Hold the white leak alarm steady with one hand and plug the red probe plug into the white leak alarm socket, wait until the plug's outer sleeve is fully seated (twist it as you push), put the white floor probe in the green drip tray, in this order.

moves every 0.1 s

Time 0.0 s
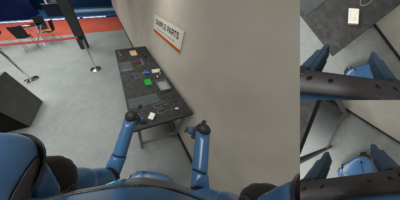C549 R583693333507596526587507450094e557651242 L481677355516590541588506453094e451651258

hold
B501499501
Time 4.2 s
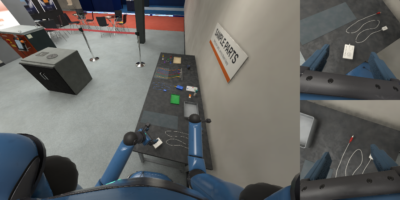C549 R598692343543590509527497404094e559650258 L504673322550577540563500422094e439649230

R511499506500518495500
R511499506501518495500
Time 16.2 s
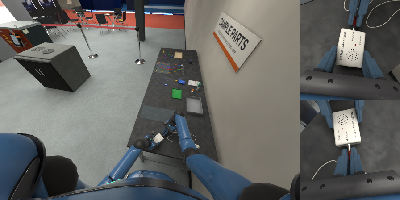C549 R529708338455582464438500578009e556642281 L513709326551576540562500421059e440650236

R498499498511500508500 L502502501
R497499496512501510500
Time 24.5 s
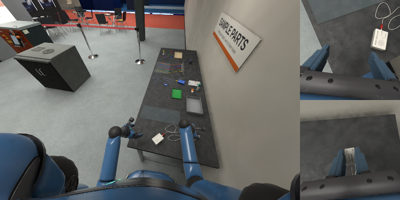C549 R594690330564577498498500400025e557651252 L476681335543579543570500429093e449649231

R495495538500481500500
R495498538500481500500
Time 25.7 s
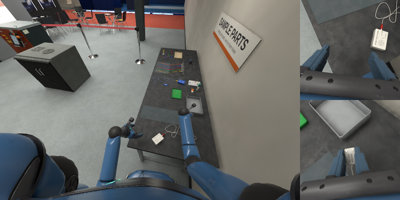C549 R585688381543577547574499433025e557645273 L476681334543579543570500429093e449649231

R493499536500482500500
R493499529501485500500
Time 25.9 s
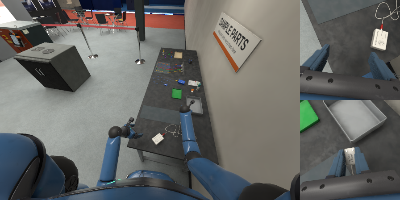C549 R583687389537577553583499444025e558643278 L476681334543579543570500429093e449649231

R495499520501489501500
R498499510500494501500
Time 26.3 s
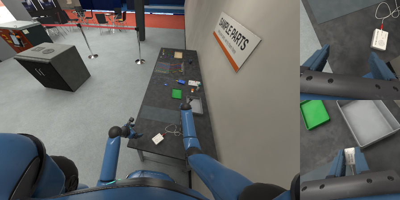C549 R582687394530577557588500453025e559642281 L476681334543579543570500429093e449649231

hold
hold
hold
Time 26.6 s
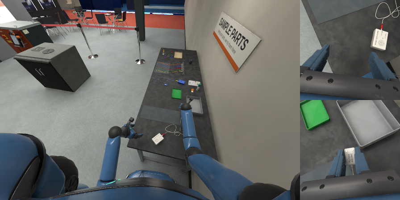C549 R582687394530577557588500453025e559642281 L476681334543579543570500429093e449649231

B500503498
B500508495
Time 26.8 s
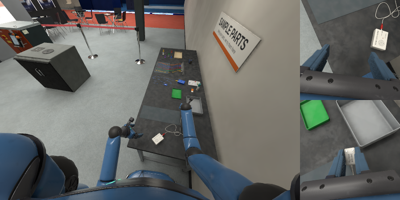C549 R581687394530577557588500453025e559642281 L476681334543579543570500429093e448649230

B501514492
B502519489
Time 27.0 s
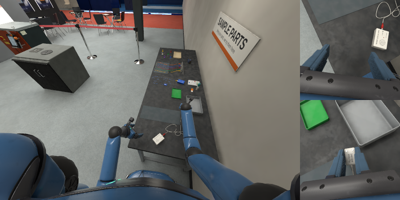C549 R581687394530577557588500453025e559642281 L476681335543579543570500429093e449649231

B502525485
B502530482
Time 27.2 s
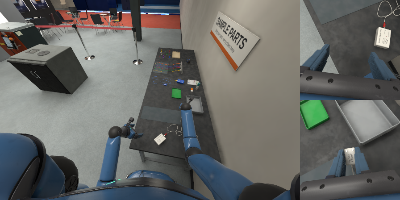C549 R581687394530577557588500453025e560642281 L476681334543579543570500429093e450649230

B502535479
B503539476
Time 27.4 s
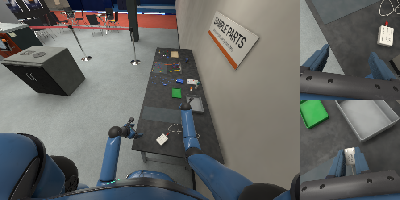C549 R581687394530577557588500453025e560642281 L476681334543579543570500429093e450649230

B504544473
B504547471
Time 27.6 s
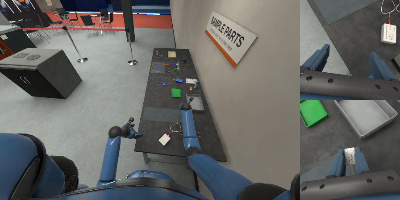C549 R581687394530577557588500453025e560642282 L476681335543579543570500429093e451649230

B504551469
B505555467
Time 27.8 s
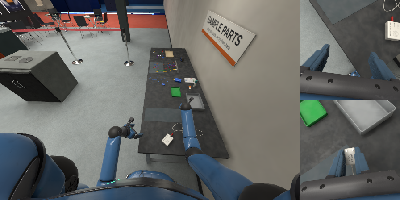C549 R581687394530577557588500453025e561642281 L476681335543579543570500429093e451649230

B505558465
B505560463
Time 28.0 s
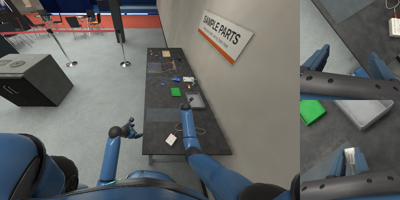C549 R582687394530577557588500453025e561642282 L476681335543579543570500429093e452649230

B505561462
B506563461
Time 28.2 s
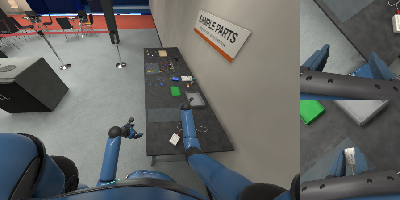C549 R582687394530577557588500453025e559642281 L476681335543579543570500429093e449649231

B506564461
B506565460
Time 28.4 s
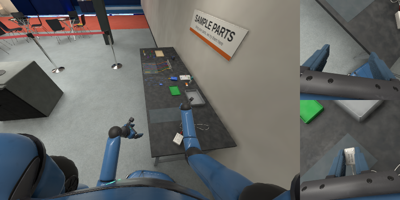C549 R582687394530577557588500453025e562642282 L476681335543579543570500429093e452649230

B506565460
B506564461
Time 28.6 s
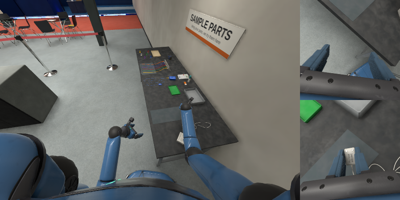C549 R582687394530577557588500453025e562642282 L476681335543579543570500429093e452649230

B506563462
B505562463
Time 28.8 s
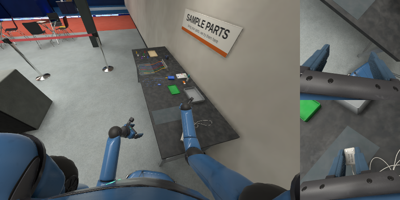C549 R582687394530577557588500453025e562642282 L476681335543579543570500429093e452649230

B505560464
B505557465
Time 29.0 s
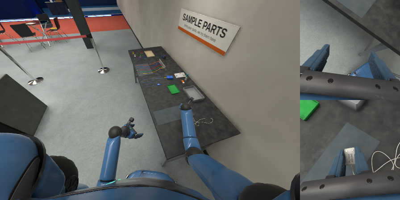C549 R582687394530577557588500453025e562642282 L476681335543579543570500429093e452649230

B505553467
B504550469
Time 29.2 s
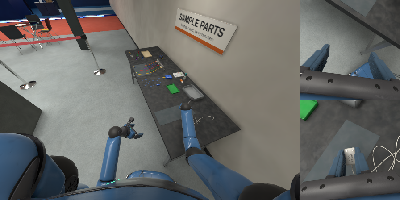C549 R582687394530577557588500453025e562642281 L476681335543579543570500429093e452649230

B504547471
B503543474
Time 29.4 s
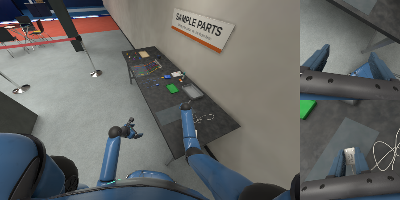C549 R582687394530577557588500453025e559642281 L476681334543579543570500429093e449649231

B503538477
B502534479
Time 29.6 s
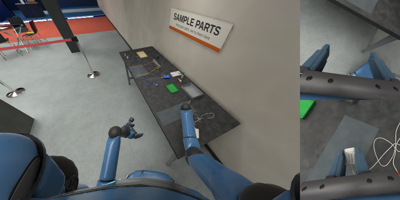C549 R582687394530577557588500453025e561642281 L476681335543579543570500429093e451649230

B502529482
B502524486
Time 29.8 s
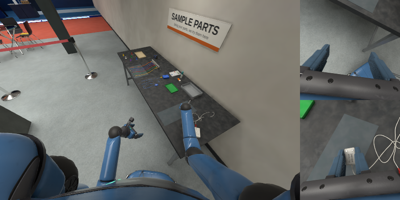C549 R582687394530577557588500453025e561642281 L476681334543579543570500429093e450649230

B501518489
B500512492
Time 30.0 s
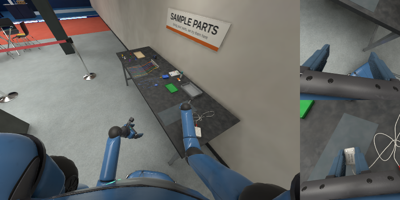C549 R582687394530577557588500453025e560642281 L476681334543579543570500429093e450649230

B500506496
B501502499
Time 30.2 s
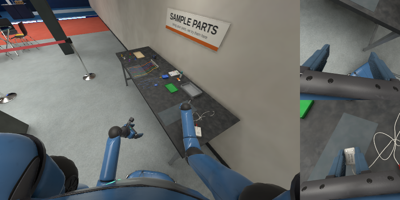C549 R582687394530577557588500453025e560642281 L476681334543579543570500429093e449649231

B503502499
B505505498
